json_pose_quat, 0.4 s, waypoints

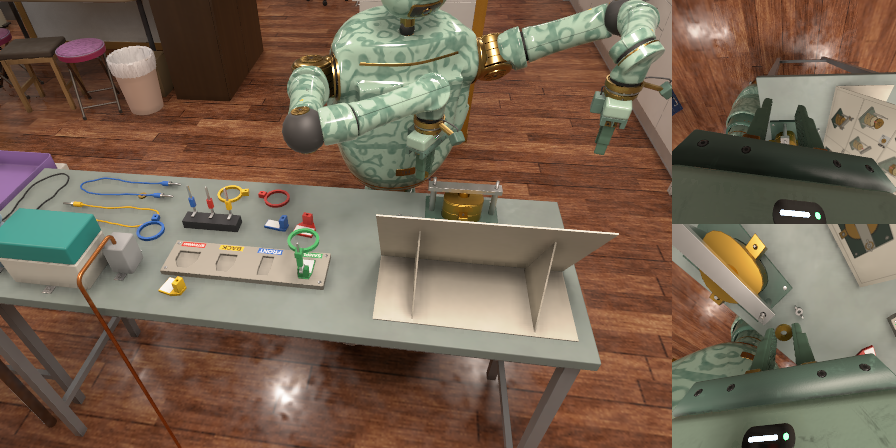R 342 -16 153, 0 0 -100, 66 -76 0, 23. L 454 348 245, 0 1 -100, 83 -56 -1, 33. Base. Camera 1248 -367 855, -73 10 -67, 18 98 -4
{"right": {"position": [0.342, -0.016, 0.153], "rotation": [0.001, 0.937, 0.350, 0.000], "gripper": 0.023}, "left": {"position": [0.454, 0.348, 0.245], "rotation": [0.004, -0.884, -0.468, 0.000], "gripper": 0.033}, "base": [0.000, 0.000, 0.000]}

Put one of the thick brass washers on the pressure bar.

{"right": {"position": [0.331, 0.020, 0.143], "rotation": [0.000, 0.935, 0.354, -0.001], "gripper": 0.000}, "left": {"rotation": [0.003, -0.883, -0.469, 0.001]}}
